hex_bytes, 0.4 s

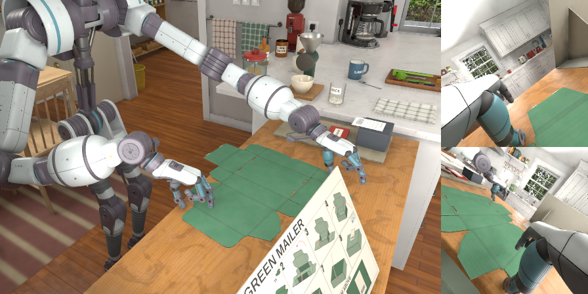R -89 693 804, 23 97 -7, 93 -24 -27, 49, tips 21 12 153, 22 107 155, 8 55 93. L 408 683 900, 33 88 -35, -61 48 63, 47, tips 21 -13 153, 22 -107 154, 9 -54 93. Base. Camera 725, -1 52 85, 100 2 0

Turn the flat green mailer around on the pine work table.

8558A17EE8008008008CF7FF7F180A80080080080080080088E82E7A87E280280689D805832806800800800800800800800800800
